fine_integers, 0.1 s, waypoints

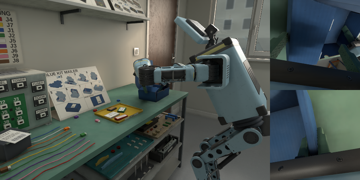R 544 -111 22, 44 1 -90, 3 -100 0, 11. L 533 97 108, 2 -50 -87, 4 -87 50, 110. Base. Camera -158 1274 441, 56 -79 -26, -82 -58 0
54448,-11102,2184,-30522,-417,-7110,1083,53255,9723,10812,26175,588,109,11000,0,0,0

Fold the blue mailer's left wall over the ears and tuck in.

54475,-10948,1536,-30482,-445,-7303,1022,53346,9486,11399,24516,542,170,10925,-2,-3,2
